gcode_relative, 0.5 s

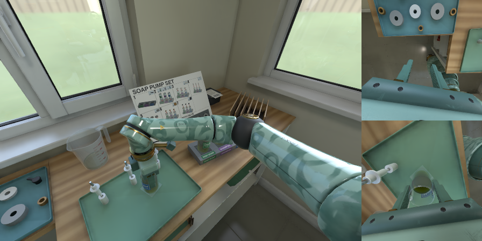R 483 -56 85, 0 0 -100, -100 -7 0, 57. L 401 403 227, 0 1 -100, -1 -100 -1, 46. Base. Head -24 37. Camera 168 -35 551, 73 -33 -60, -41 -91 0

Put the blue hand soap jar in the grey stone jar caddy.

T1 G91 G1 X-0.4 Y-6.1 Z39.6 A0.0 B0.1 C1.5 S46.3
